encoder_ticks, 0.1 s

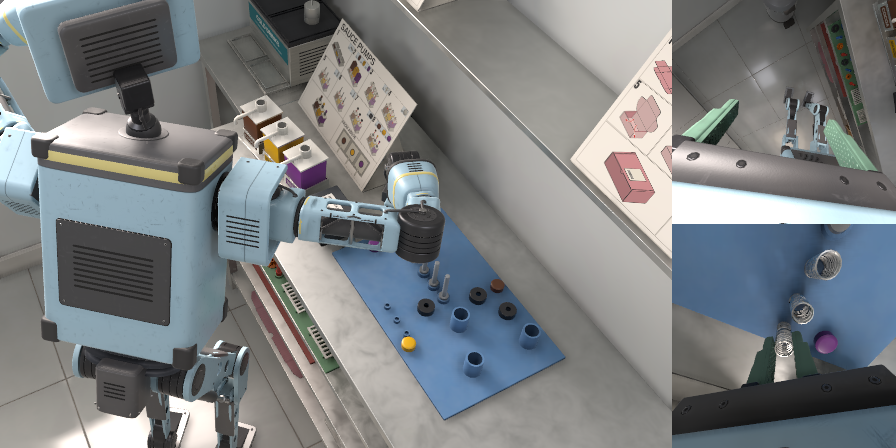R joints 99 92 -92 111 -96 72 121, 360 -514 64, 0 0 -100, -98 20 1, 22. L joints 138 53 -69 118 122 -115 76, 358 243 408, 0 0 -100, 0 -100 0, 110. Torso joints 414. Base. Camera -948 -633 1578, 64 14 -76, 22 -97 1
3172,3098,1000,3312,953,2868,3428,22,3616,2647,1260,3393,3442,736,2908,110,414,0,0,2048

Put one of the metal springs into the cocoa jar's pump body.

3191,3112,1036,3329,973,2920,3426,1,3616,2647,1260,3394,3442,737,2908,110,414,0,0,2048
